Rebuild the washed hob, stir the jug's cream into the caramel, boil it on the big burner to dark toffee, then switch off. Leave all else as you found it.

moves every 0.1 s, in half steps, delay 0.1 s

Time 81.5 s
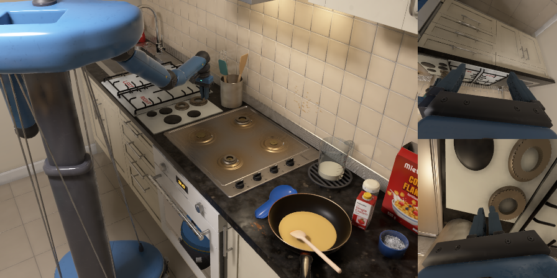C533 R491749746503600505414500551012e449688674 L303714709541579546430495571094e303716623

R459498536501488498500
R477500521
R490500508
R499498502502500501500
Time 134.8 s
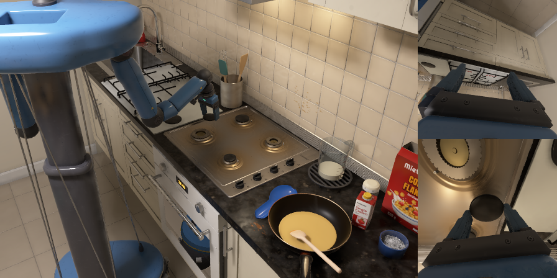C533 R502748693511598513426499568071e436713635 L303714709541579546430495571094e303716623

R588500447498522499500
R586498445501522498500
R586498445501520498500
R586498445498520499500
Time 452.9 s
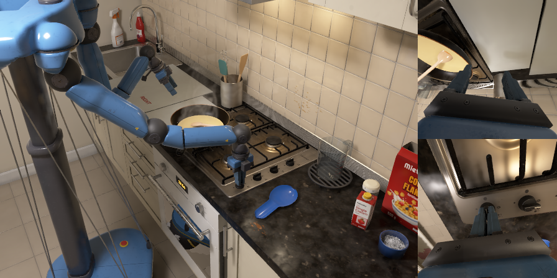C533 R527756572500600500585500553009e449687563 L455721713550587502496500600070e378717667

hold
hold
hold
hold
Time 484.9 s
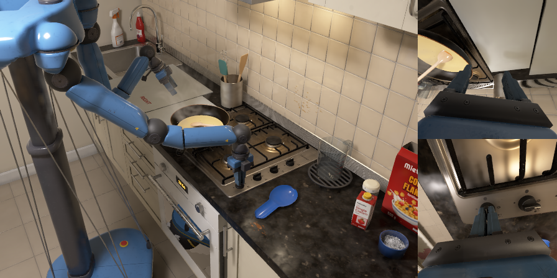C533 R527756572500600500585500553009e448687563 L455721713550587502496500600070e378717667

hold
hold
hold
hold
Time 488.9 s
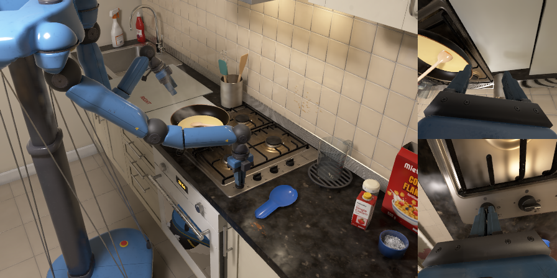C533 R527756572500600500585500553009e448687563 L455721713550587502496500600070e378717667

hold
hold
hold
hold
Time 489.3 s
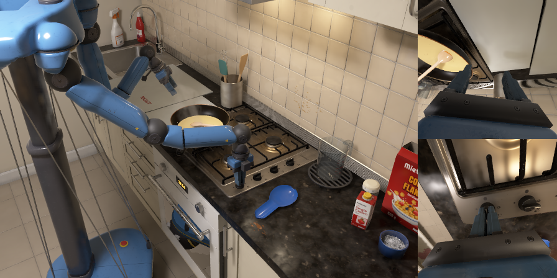C533 R527756572500600500585500553009e448687563 L455721713550587502496500600070e378717667

hold
hold
hold
hold
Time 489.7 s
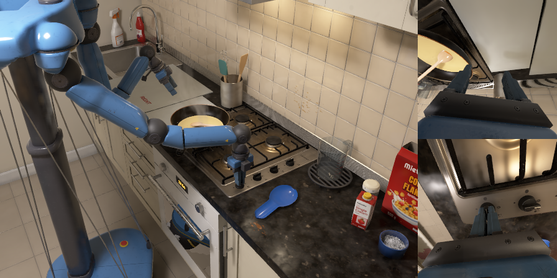C533 R527756572500600500585500553009e448687563 L455721713550587502496500600070e378717667

hold
hold
hold
hold
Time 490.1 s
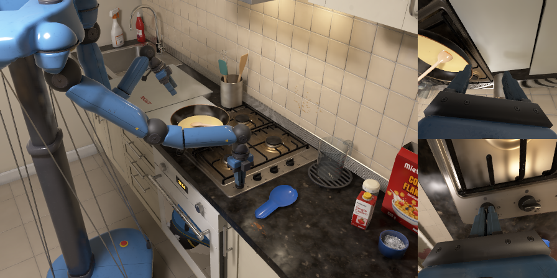C533 R527756572500600500585500553009e448687563 L455721713550587502496500600070e378717667

hold
hold
hold
hold
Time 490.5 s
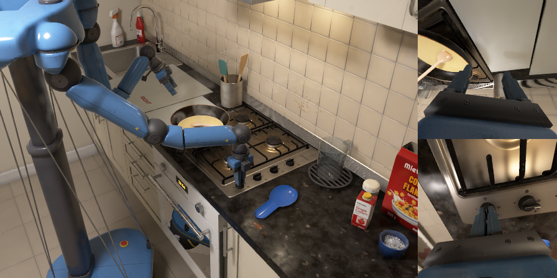C533 R527756572500600500585500553009e448687563 L455721713550587502496500600070e378717667

hold
hold
hold
hold
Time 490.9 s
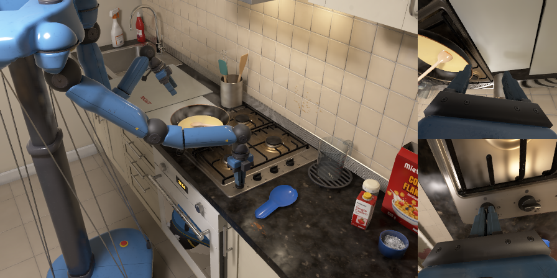C533 R527756572500600500585500553009e448687563 L455721713550587502496500600070e378717667

hold
hold
hold
hold
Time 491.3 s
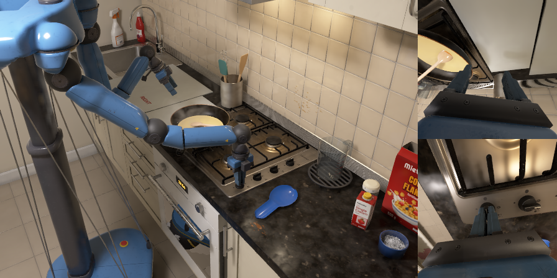C533 R527756572500600500585500553009e448687563 L455721713550587502496500600070e378717667

hold
hold
hold
hold
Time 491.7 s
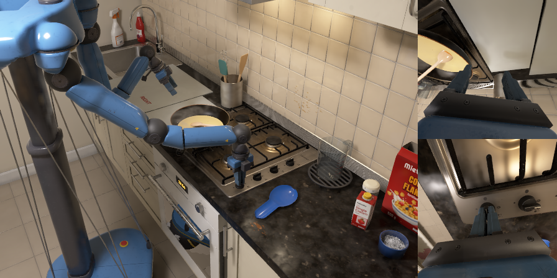C533 R527756572500600500585500553009e448687563 L455721713550587502496500600070e378717667

hold
hold
hold
hold
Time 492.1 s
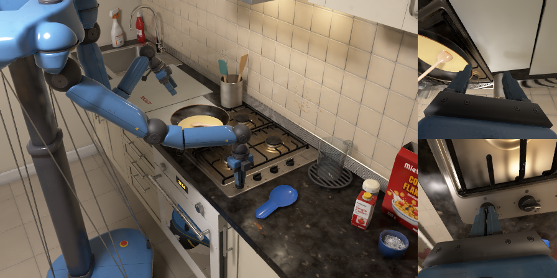C533 R527756572500600500585500553009e448687563 L455721713550587502496500600070e378717667

hold
hold
hold
hold
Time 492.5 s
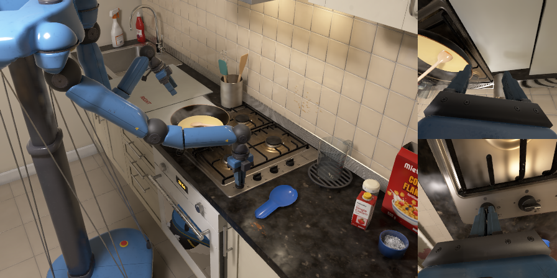C533 R527756572500600500585500553009e448687563 L455721713550587502496500600070e378717667

hold
hold
hold
hold
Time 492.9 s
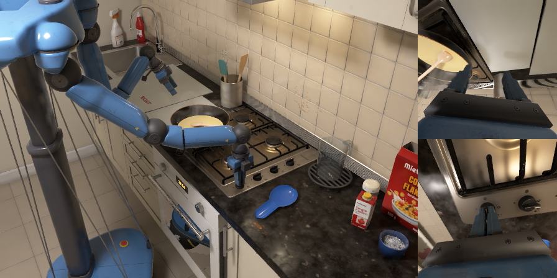C533 R527756572500600500585500553009e448687563 L455721713550587502496500600070e378717667

hold
hold
hold
hold
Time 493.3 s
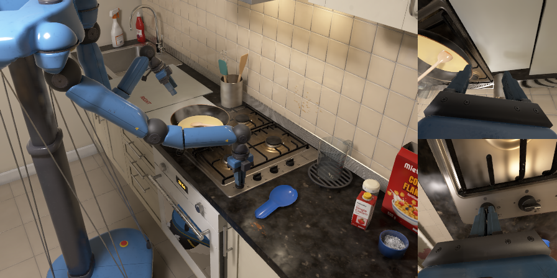C533 R527756572500600500585500553009e448687563 L455721713550587502496500600070e378717667

hold
hold
hold
hold
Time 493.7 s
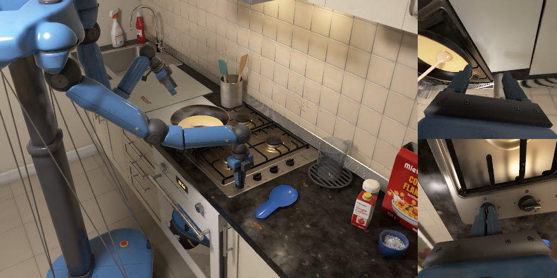C533 R527756572500600500585500553009e448687563 L455721713550587502496500600070e378717667

hold
hold
hold
hold
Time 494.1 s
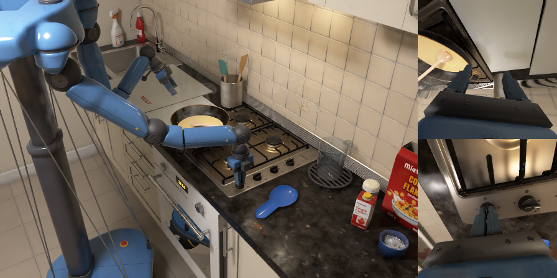C533 R527756572500600500585500553009e448687563 L455721713550587502496500600070e378717667

hold
hold
hold
hold
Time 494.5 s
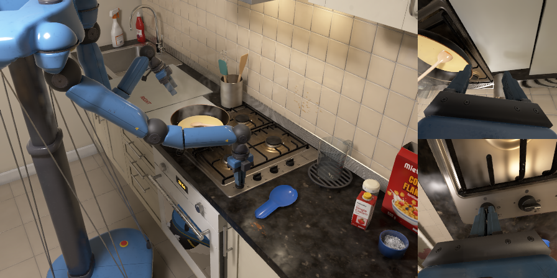C533 R527756572500600500585500553009e448687563 L455721713550587502496500600070e378717667

hold
hold
hold
hold
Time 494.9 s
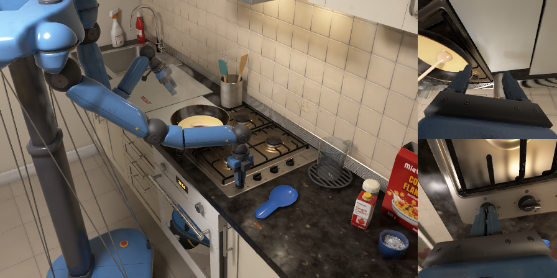C533 R527756572500600500585500553009e448687563 L455721713550587502496500600070e378717667

hold
hold
hold
hold
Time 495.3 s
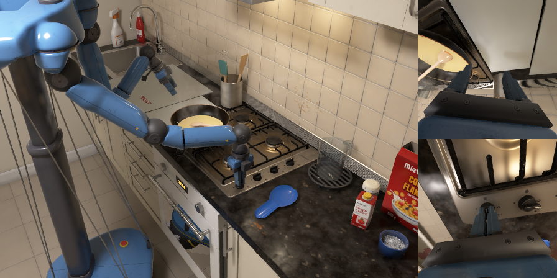C533 R527756572500600500585500553009e448687563 L455721713550587502496500600070e378717667

hold
hold
hold
hold
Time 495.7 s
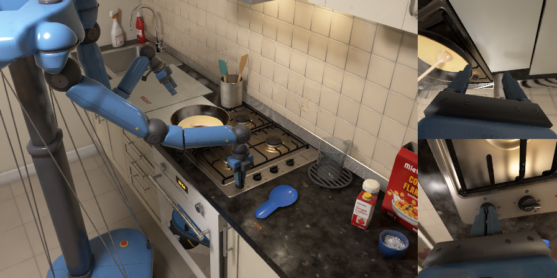C533 R527756572500600500585500553009e448687563 L455721713550587502496500600070e378717667

hold
hold
hold
hold
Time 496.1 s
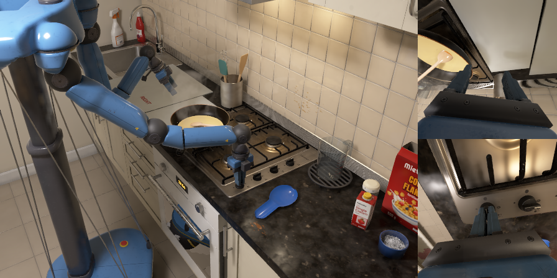C533 R527756572500600500585500553009e448687563 L455721713550587502496500600070e378717667

hold
hold
hold
hold
